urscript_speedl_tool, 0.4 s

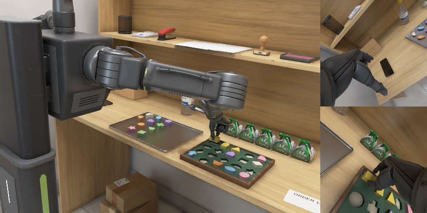R 250 508 1112, -1 100 1, 66 0 75, 8, tips 12 25 104, 13 54 105, 6 37 56, -9 35 49, -18 34 45. L -391 271 1424, 0 100 0, -66 0 -75, 81, tips 13 10 103, 18 -89 104, 3 -90 105, -11 -90 102, -24 -88 86. Base. Camera 552, 2 33 94, 100 -5 0

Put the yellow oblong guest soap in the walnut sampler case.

speedl(in_tool([0.000, 0.001, 0.025, 0.00, 0.00, 0.00]), a=5) # right
rq_move(255) # right
set_thumb([0.000, 0.000, 0.000]) # right
set_index([0.000, 0.000, 0.000]) # right
set_middle([0.000, 0.000, 0.000]) # right
set_ring([0.000, 0.000, 0.000]) # right
set_little([0.000, 0.000, 0.000]) # right
speedl(in_tool([0.000, 0.000, 0.000, 0.00, 0.00, 0.00]), a=5) # left
rq_move(0) # left
set_thumb([0.000, 0.000, 0.000]) # left
set_index([0.000, 0.000, 0.000]) # left
set_middle([0.000, 0.000, 0.000]) # left
set_ring([0.000, 0.000, 0.000]) # left
set_little([0.000, 0.000, 0.000]) # left
set_base([0.000, 0.000, 0.000])
